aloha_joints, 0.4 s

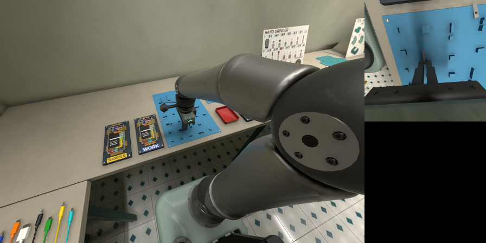R joints -21 -9 -20 132 -4 57 -87, 341 -7 21, 0 0 -100, 100 -1 0, 6. Torso joints 330. Camera 5 124 485, 61 -22 -76, -33 -94 0
[-0.360, -0.166, -0.350, 2.301, -0.062, 0.999, -1.515, 0.05, 0.330]

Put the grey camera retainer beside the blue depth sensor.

[-0.362, -0.173, -0.346, 2.289, -0.063, 1.019, -1.512, 0.05, 0.330]
